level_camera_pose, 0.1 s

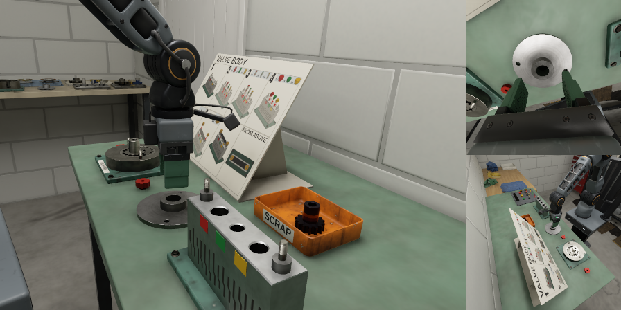R -96 222 536, 0 100 0, 30 0 -95, 62. Camera 297, 1 33 95, 100 -4 0
R476555384500600500530500405062

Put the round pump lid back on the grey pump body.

R476557384500600499530499405062
